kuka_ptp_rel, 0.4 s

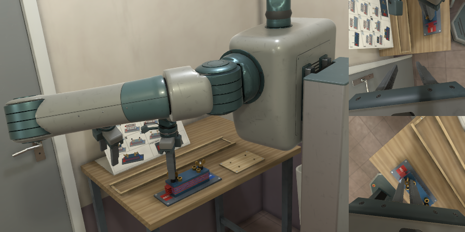R joints 61 16 -88 103 -119 90 54, 494 14 92, 1 1 -100, 54 -84 0, 16. L joints 88 52 -106 122 -124 56 -20, 602 206 230, 41 -23 -88, -88 13 -45, 66. Torso joints 896. Base. Camera -473 940 864, 66 -66 -37, -73 -68 -9

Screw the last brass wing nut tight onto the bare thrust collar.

R: PTP_REL {A1 0.01, A2 -0.08, A3 -0.01, A4 -0.08, A5 0.00, A6 0.13, A7 0.22}
R: GRIP(7.8)
